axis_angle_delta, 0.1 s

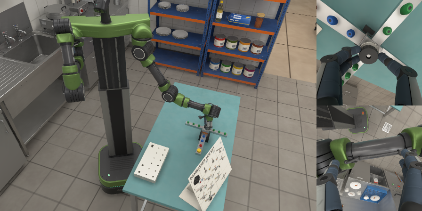R 253 -200 1658, 0 0 -100, 100 0 0, 126, tips 0 -75 146, 12 74 147, -12 74 147. L 295 698 997, 0 1 -100, -100 -2 0, 35, tips 0 27 145, 12 -26 146, -12 -26 146. Base. Camera 1565 55 2451, -72 14 -68, 16 99 3

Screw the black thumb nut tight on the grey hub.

right position: 0.0 0.0 0.0
left position: 0.0 -0.1 0.1; rotation: -0.71 0.25 0.66 0.8; gripper: 2.4; thumb: 0.0 -0.9 -0.3; index: 0.0 0.7 -0.2; middle: 0.0 0.7 -0.2
base: 0.0 0.0 0.0
